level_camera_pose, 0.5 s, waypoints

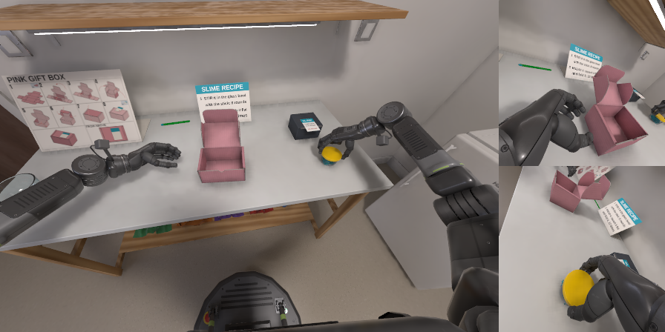R 342 483 473, 0 100 0, -90 0 44, 72, tips 15 6 125, 24 92 125, 6 94 125, -9 40 59, -21 40 53. L -262 439 401, 89 46 6, 6 0 -100, 40, tips 15 -19 125, 21 -74 125, 4 -75 125, -13 -75 121, -28 -77 109. Base. Head -4 45. Camera 1334, 0 77 64, 100 -1 0
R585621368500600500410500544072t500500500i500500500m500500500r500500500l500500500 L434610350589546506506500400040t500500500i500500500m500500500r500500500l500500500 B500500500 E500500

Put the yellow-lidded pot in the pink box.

R585616368500600500410500544058t502534495i499482500m500484499r499502498l500501499 Li500501501
